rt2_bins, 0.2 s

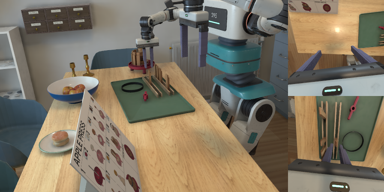R 378 -345 138, -1 0 -100, 99 -13 -1, 26. L 420 320 356, 0 0 -100, 0 -100 0, 128. Base. Camera 863 1198 640, -25 -88 -40, -95 30 -6

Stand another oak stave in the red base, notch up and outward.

0 128 129 127 128 128 129 203 128 128 128 128 128 128 0 128 128 128
